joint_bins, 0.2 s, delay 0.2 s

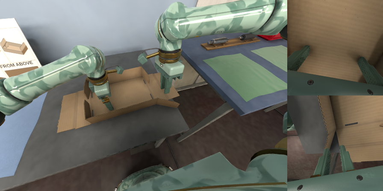R joints 130 44 -106 118 146 -104 9, 449 -180 96, -20 0 -98, 98 4 -20, 22. L joints 96 22 -80 99 120 -120 28, 533 61 15, 0 0 -100, -100 -3 0, 110. Torso joints 140. Base. Head -17 54. Camera 233 -21 399, 56 -17 -81, -29 -96 0

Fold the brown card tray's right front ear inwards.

130 129 127 142 130 132 137 30 128 128 128 128 128 128 128 255 128 128 128 128 128 128
